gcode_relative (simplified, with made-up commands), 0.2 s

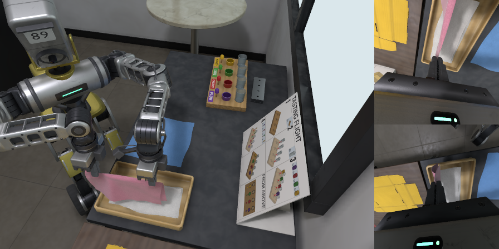R 439 -70 958, 5 -6 -100, -69 72 -8, 2. L 572 55 958, 5 -7 -100, -68 73 -8, 2. Base. Camera 968 -123 1665, -54 42 -73, 60 80 1

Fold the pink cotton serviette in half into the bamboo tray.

T1 G91 G1 X11.6 Y5.7 Z-2.6 A-1.2 B-1.4 C-1.4 S0.0
T2 G91 G1 X14.3 Y2.9 Z-3.8 A-1.2 B-1.2 C-1.0 S0.0
